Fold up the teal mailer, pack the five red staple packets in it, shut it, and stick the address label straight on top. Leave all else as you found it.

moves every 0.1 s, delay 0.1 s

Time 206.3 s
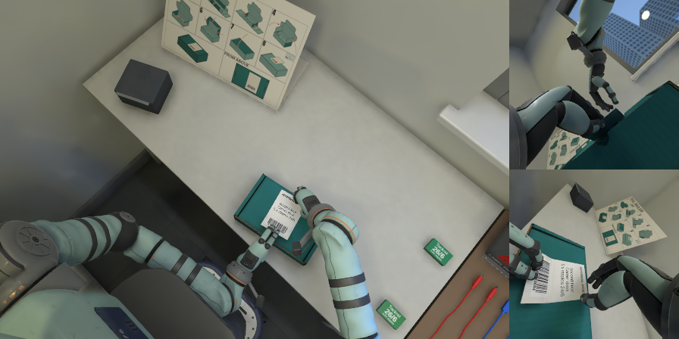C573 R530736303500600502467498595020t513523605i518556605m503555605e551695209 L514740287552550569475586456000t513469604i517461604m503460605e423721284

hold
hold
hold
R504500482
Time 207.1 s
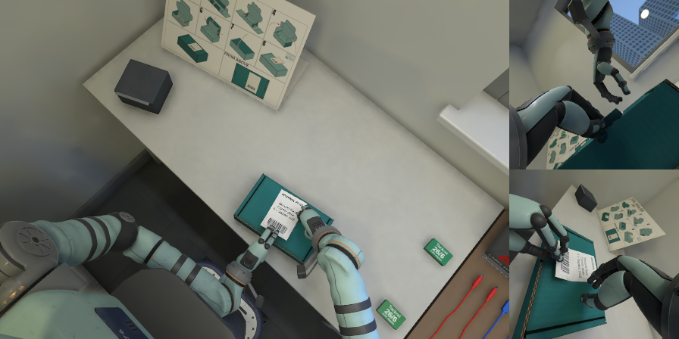C573 R533739288500600502468498595020t513523605i518556605m503555605e554698194 L514741287552550569475586456000t512469604i517461604m503460605e423721284

R498515493 L499498500500499500500
R498509499 L500496501500497501500
L501493503501495501500
L502489504500493501500
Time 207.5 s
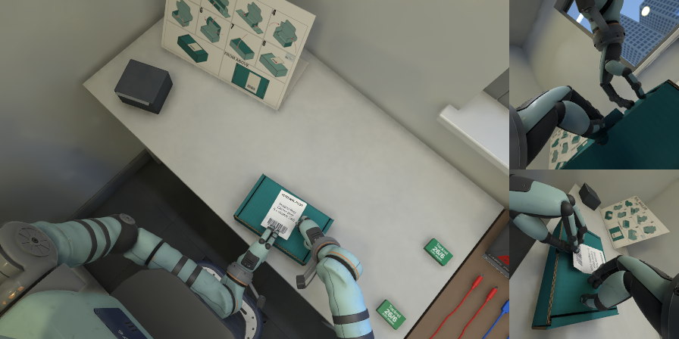C573 R533743286500600502468498595020t512523605i518556605m503556605e553699192 L514739288549550571476586455000t513469604i517461604m503460605e424721282

L502486505498492501500e507501493
L503482507496495502500
L504478509494498504500
L504476509492500505500
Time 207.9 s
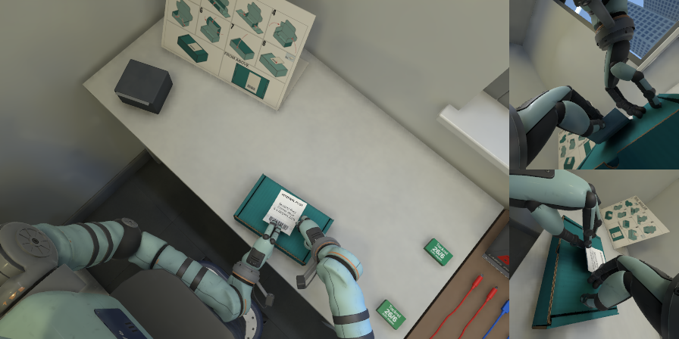C573 R533743286499600502467498595020t513523604i518556605m503556605e553699192 L516732291541557571477582448000t513469604i517461604m503459605e425721281

L503477507491500505500
L501478504493500504500
L500480501496500502500
L500482499501500499500e503499502
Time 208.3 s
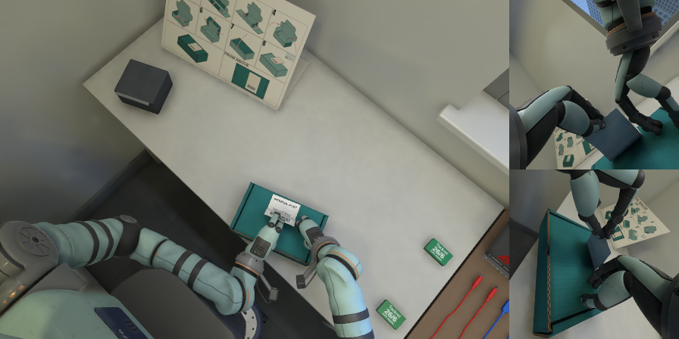C573 R533743286500600502467498595020t513522605i518555605m504555605e553699192 L517724293538566565472575440000t513468604i517460605m503460605e426721282

R500501500t499501500i499500501 L499486499506500496500
R504496501m500500501 L498491498511501493500
R508489502 L498497496514502491500
R512484504 L497502494515504491500
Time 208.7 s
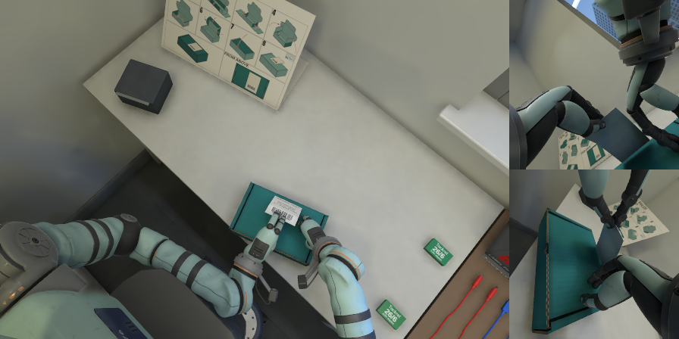C573 R535741286500600502467498595020t513523605i517555606m503556606e554698192 L517720292544553573478585452000t513469604i517460605m503460605e425721283

R515484504 L496506494514505492500
R510490503i501500499m500500499 L496508496512504492500
R503496501 L497508497510502493500
L498505498506501496500
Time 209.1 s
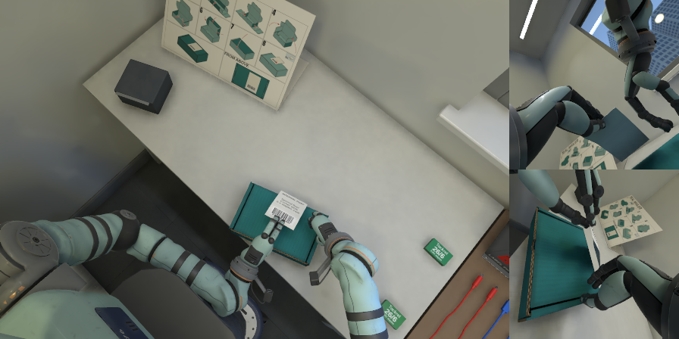C573 R539737288500600502467498595019t513523605i518555605m504555605e556695193 L516723290553532578487594470000t513469604i517460605m503460605e424720285

Ri500501500
hold
hold
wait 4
L498499497500496500500
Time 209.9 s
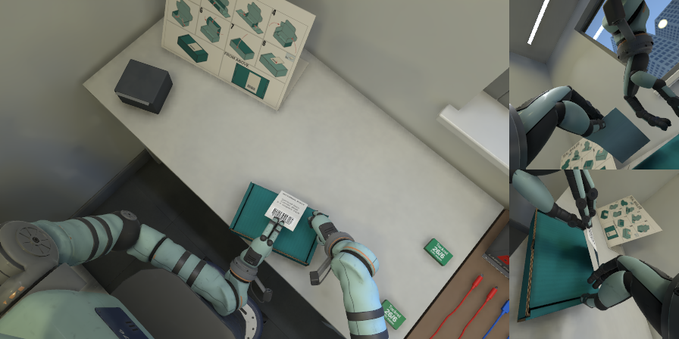C573 R539737288500600502467498595020t513523605i518556605m504556605e556695193 L516723290554531579487595471000t513469604i517460605m503460605e424720285

L496500493500493500500
R498498500 L496502492500493500500e506503483
R497498501 L497504493500494500500
R492496509500497500500 L498506496
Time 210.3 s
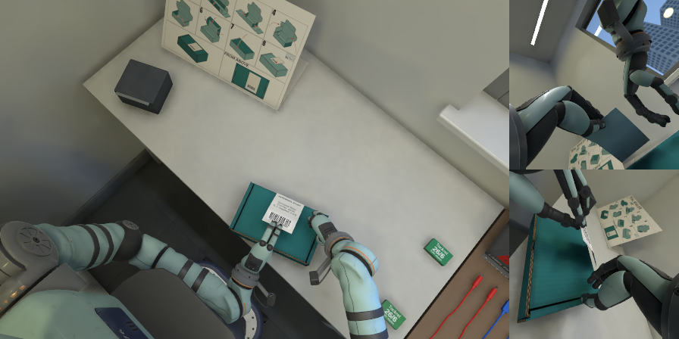C573 R539737288500600502467498595020t513523605i518556605m504556605e556695194 L515725287546531583490595470000t513469604i517460605m503460605e426722278

R487494518500494500500 L498507498
R484494522500492500500 L498507498499499500500
R483493522500492500500 L497507496498499501500
R483493521500493500500e491498525 L496507495498500501500
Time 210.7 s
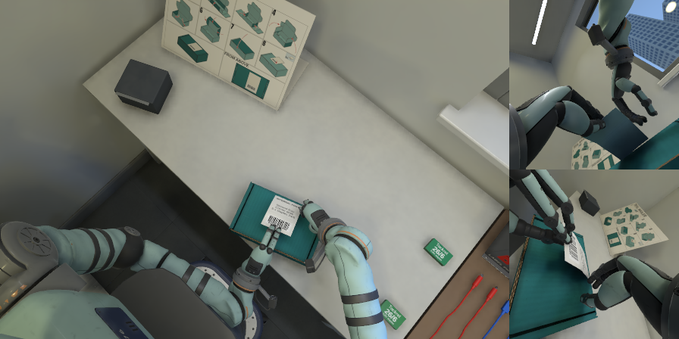C573 R533735297499600502458498591020t513523605i518556605m504556605e554694204 L514729286544532584490595469000t513469604i517460605m503460605e426722275

R484493519500493500500e491499524 L497505495498501501500
R490495511e495498515 L498503497
L499501499499500500500
R499498500
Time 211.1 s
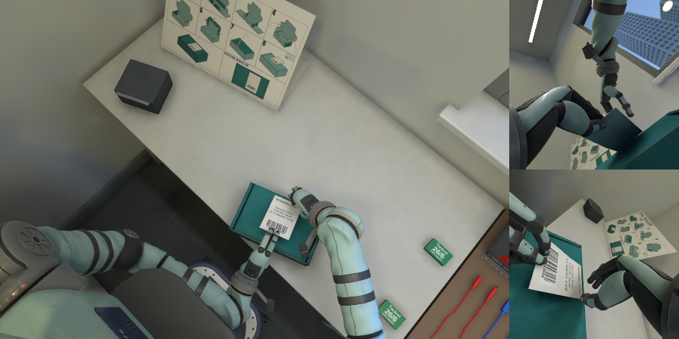C573 R529734302499600501452498588020t513523605i518556605m504556605e552693210 L513731285544534583489594467000t513469604i517460605m503460605e426722274

L499498499
hold
hold
L497500498
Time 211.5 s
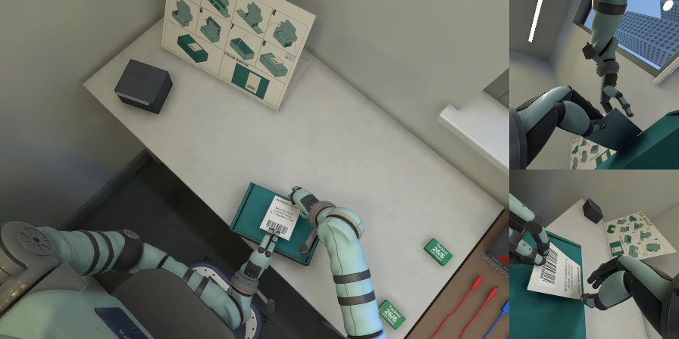C573 R529734302499600501452498588020t513523605i518556605m503556605e552693210 L513731285544534583489594467000t513469604i517460605m503460605e426722274

L496502495499501500500
L497505494497501501500
L497507495496500502500
R497500498 L498509496496500502500
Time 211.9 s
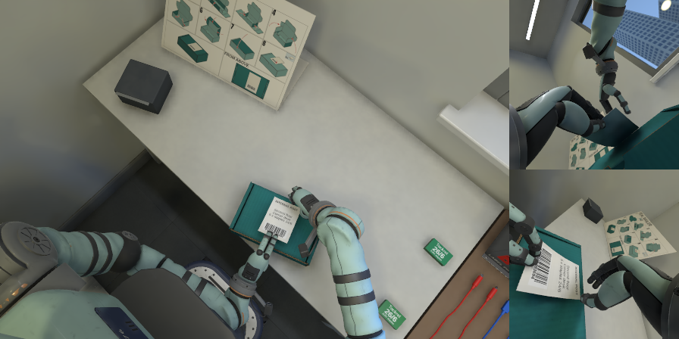C573 R529734302499600501452498588020t513523605i518556605m504556605e552693210 L512733283544538581487592464000t513469604i517460605m503460605e425723273

R495501497 L498510497495500502500
R495502497 L498510498494500502500
R495502497 L499509498494500503500
R494502497 L499507498495500503500
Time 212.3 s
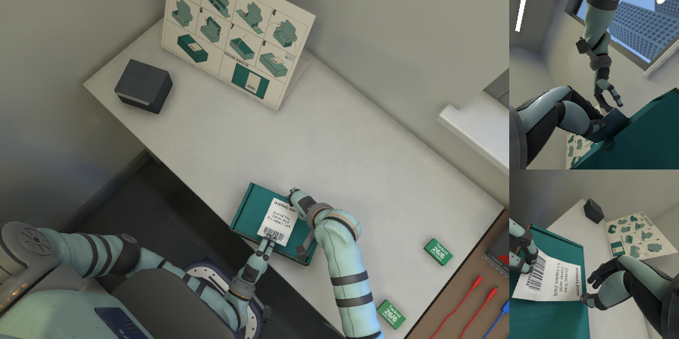C573 R527735301499600501452498588020t513523605i518556605m503556605e551694209 L512738282543546578484588456000t513469604i517460605m503460605e425723272

R494501497 L499506499496500502500t500490496m501502499e502499503
L499503500
hold
hold
